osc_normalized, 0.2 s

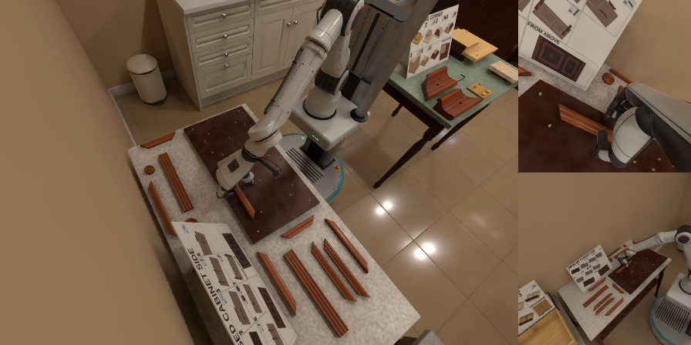R 663 122 46, -12 3 -99, 96 -24 -13, 13, tips 24 42 155, 25 92 157, 9 62 105, -14 57 94, -31 55 85. Base. Camera 907 449 873, -38 -35 -86, -76 64 7

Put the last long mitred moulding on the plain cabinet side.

[0.030, -0.005, 0.094, 0.011, -0.055, 0.000, 0.68, -0.007, -0.045, -0.003, -0.010, 0.053, 0.001, 0.000, 0.000, 0.000, 0.000, 0.000, 0.000, 0.000, 0.000, 0.000, 0.000, 0.000, 0.000]
